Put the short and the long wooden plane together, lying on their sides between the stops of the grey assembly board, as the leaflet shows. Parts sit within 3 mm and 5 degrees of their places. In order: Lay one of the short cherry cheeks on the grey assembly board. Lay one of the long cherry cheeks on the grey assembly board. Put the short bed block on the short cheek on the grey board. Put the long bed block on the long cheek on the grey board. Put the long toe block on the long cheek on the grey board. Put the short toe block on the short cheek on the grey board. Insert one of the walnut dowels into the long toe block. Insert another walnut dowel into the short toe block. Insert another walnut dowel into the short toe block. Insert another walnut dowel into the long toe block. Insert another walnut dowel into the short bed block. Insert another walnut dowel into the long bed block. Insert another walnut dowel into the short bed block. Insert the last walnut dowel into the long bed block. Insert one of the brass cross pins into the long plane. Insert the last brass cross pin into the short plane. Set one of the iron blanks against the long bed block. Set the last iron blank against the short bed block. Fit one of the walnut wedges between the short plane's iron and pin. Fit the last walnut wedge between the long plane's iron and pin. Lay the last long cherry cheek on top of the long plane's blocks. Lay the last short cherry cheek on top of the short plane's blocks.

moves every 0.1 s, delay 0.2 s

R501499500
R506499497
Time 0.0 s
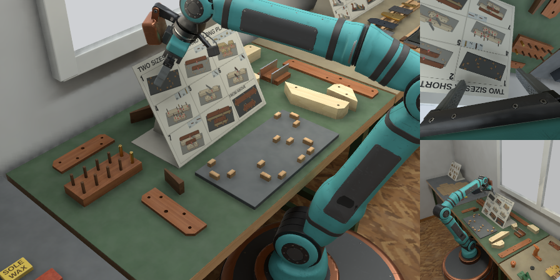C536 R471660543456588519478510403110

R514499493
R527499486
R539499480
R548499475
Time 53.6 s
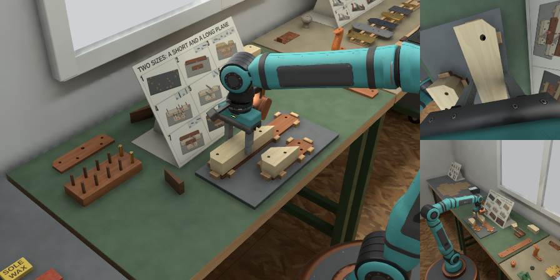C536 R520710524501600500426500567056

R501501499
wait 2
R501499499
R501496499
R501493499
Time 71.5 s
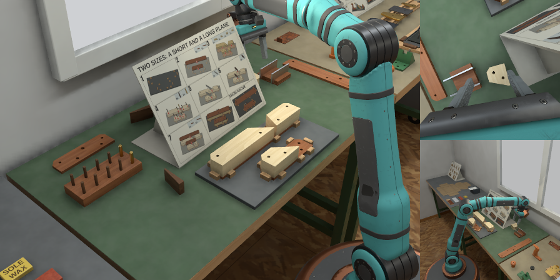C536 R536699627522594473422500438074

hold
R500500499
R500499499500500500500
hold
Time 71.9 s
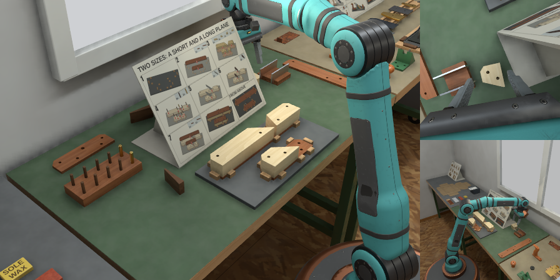C536 R535702626521594474423500437074

hold
R501504498
R501509498
R500516498
R500518498500499500500
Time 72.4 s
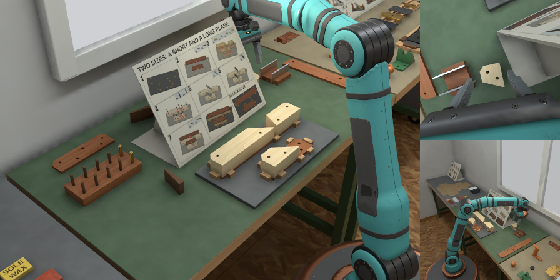C536 R535703626522594474423500437074

R500519498
R501518498
R501514499
R501510499
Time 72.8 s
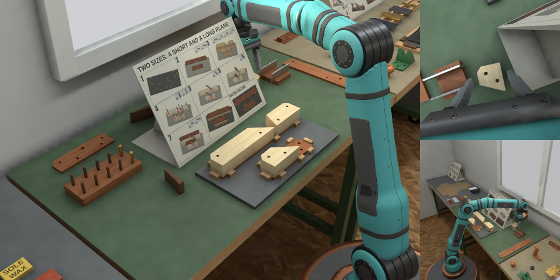C536 R535711626522594474423500436074

R501505499
R501503499
hold
hold
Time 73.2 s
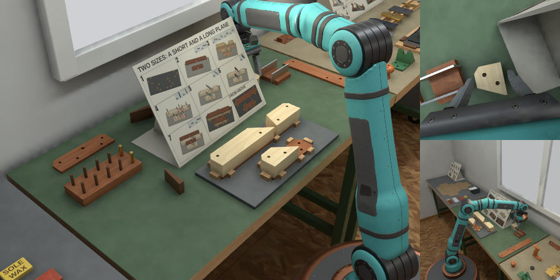C536 R535715626522594474423500436074

R500498499500500500460
R500498499500500500460
R500498499500500500460
R501498499500500500490
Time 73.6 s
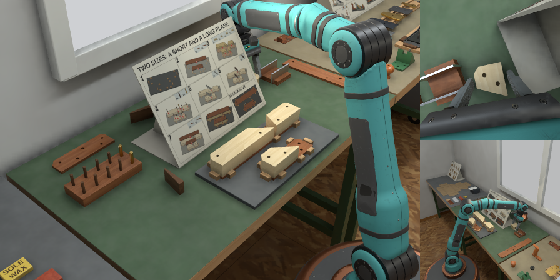C536 R535715626522594474423500436056

R501498499500500500490
R501498499500500500490
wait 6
R501498498
hold
hold
hold
R502489498
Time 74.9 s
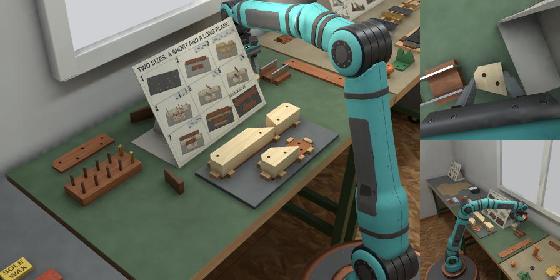C536 R535715625522594474423500436056

R505478496
R515466490
R526460484
R537457479
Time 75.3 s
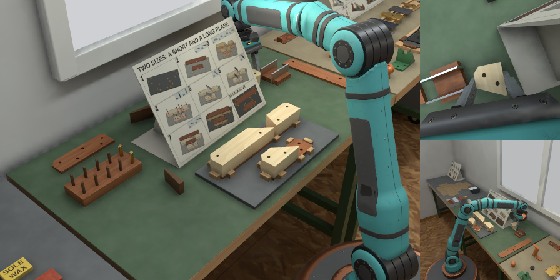C536 R537709624522594474423500436056

R542457476
R543460472
R543463469500499500500
R542469465500494500500
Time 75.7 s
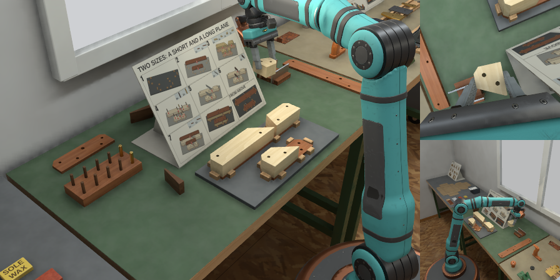C536 R551694616522594474423500436056

R540476461500487499500
R538485456500477499500
R535492452500469499500
R532500448500463500500
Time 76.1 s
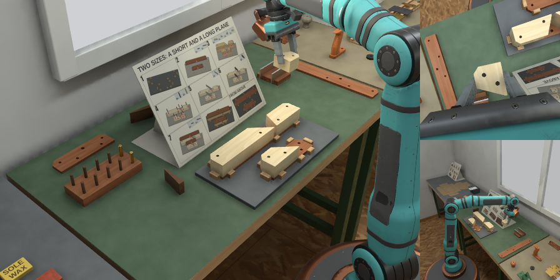C536 R566685602526594477434500425056

R528506446500461500500
R522510444500461500500
R516512443500461500500
R508513442499461500500
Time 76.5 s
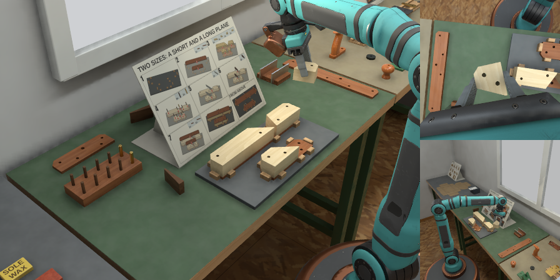C536 R577687583534594492477500403056

R500514442499461500500
R491514443500461500500
R484514443500461501500
R478513445499461501500
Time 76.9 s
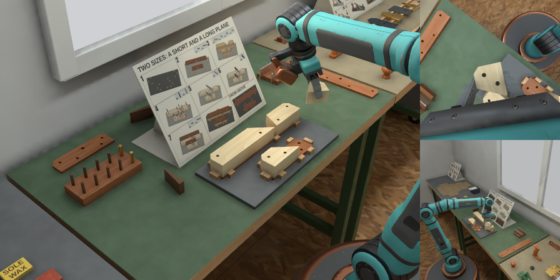C536 R577692561534593510528500404056

R474514447499463501500
R473517451499471501500
R476520456499480501500
R484521470499490501500
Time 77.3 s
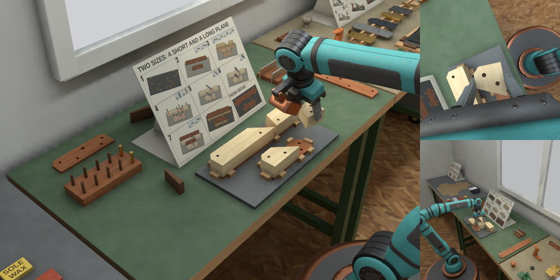C536 R568698542526593525568500427056

R491519484499496501500
R497512494
R499505498
hold
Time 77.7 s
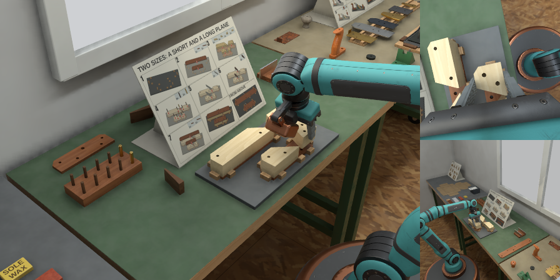C536 R564705533523594526575500434056

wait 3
R500499501
R500500501
hold
hold
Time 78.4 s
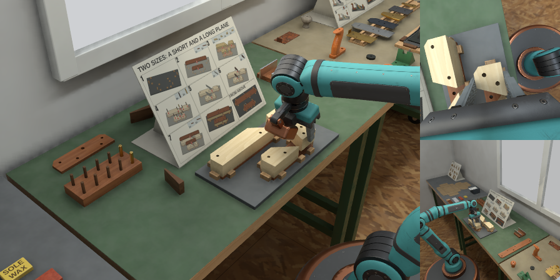C536 R564706534523594526575500434056

hold
R501501500
R501503500
R501505500
R501505500
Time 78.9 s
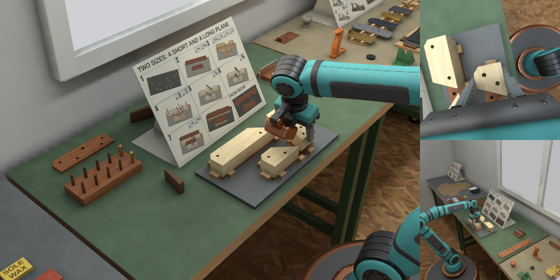C536 R564706534523594526575500434056

R501505499
R501505499
R501505500
R501503500
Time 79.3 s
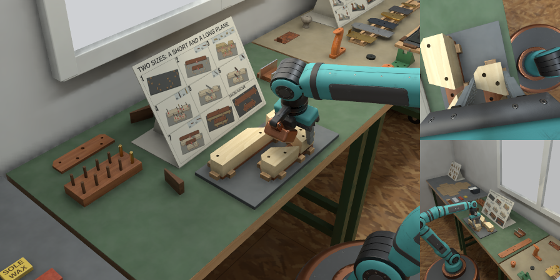C536 R564709534523594526575500434056

R500501500
hold
hold
R501500500500500500511
hold
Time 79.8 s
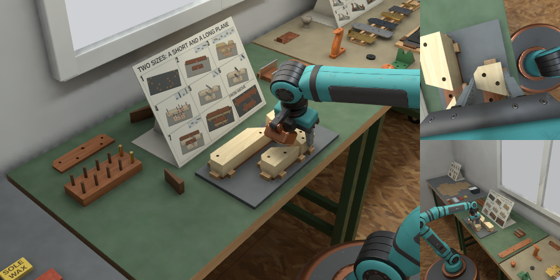C536 R564710534523594526575500434056

hold
hold
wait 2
R501489500
R500478500
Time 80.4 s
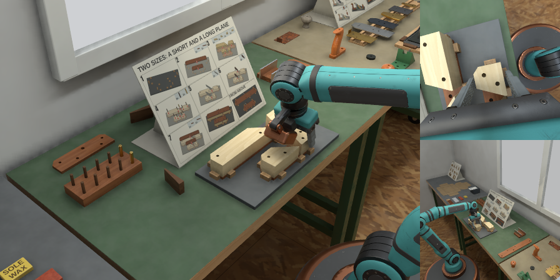C536 R564710534523594526575500434067

R497466499
R493460498499500501500
R484459496
R474463494498500501500
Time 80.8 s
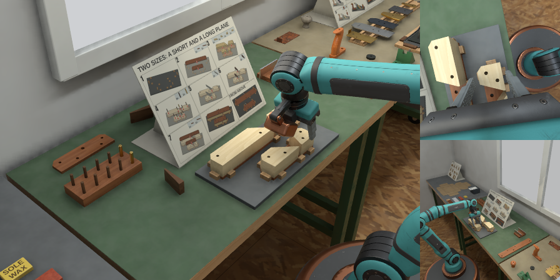C536 R563700533523594526575500434067

R462469492498500502500
R454473491497500503460
R446478488496500503500
R442482487496500503500
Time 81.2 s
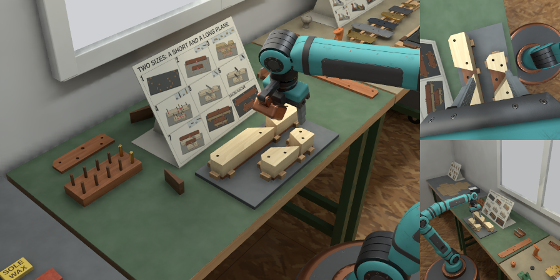C536 R550687531520595523575500434061

R438487486496500503500
R438491486496500504500
R438493485495500504500
R438495485495500504500
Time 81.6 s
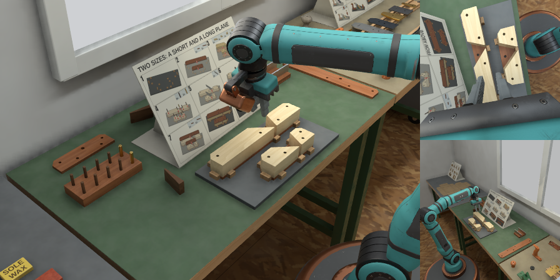C536 R527682526517597519575500434027

R437495486496500504500
R437496486496500504500
R437496486496500505500
R437496486496500505500
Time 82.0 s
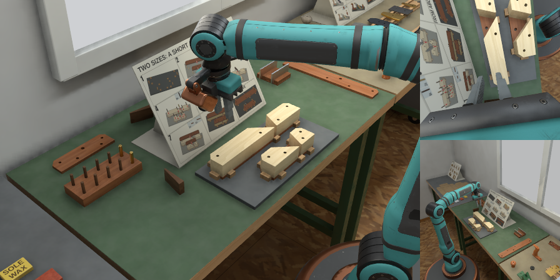C536 R504680521512598513575500434027

R437496485496500504500
R437497485495500504500
R437499485495500504500
R437501486496500504500
